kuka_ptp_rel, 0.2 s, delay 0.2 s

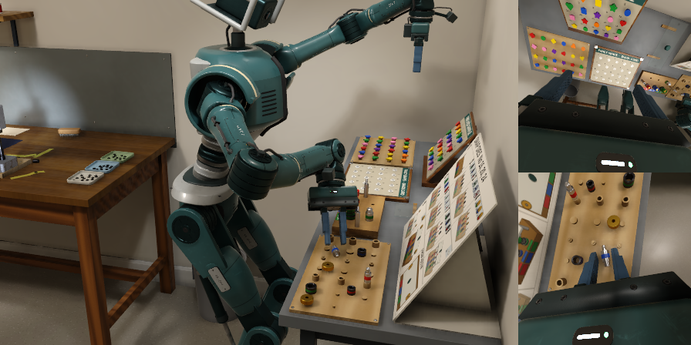R joints 66 61 -88 131 -135 114 -40, 355 -334 37, 19 -58 -79, -95 -31 0, 25. L joints 114 36 -83 74 -76 115 -137, 501 226 343, 0 0 -100, 0 -100 0, 110. Torso joints 393. Base. Camera 500 -1527 655, -25 90 -36, 97 26 -1

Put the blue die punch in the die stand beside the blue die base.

R: PTP_REL {A1 1.19, A2 -0.23, A3 -2.48, A4 -0.47, A5 -0.14, A6 -1.23, A7 0.95}
